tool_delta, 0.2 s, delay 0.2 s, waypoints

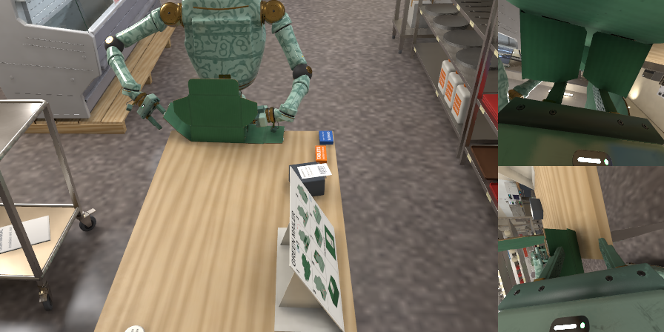R -432 1105 1912, 68 54 -50, -59 81 7, 64. L -83 1095 1889, -98 17 13, -13 -2 -99, 47. Base. Camera 1176, -2 58 81, 100 4 0

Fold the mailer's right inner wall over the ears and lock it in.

R481428543500501501506 L507499500500501498501 B500500500
